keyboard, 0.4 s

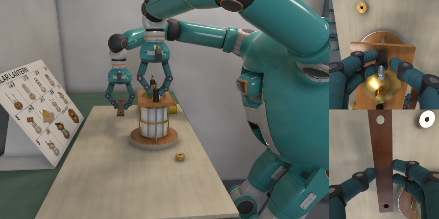R -167 298 952, 0 100 1, 99 0 14, 21, tips 0 -19 145, 12 18 146, -12 18 146. L -28 191 767, 0 100 0, -99 0 -12, 15, tips 0 16 146, 12 -17 147, -12 -16 146. Base. Camera 403, 0 31 95, 100 -1 0

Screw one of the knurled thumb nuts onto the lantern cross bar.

R> d9 r81 s8 x15 L> d13 r49 s11 z22 thumb 0 8 -1 index 0 -7 0 middle 0 -7 0
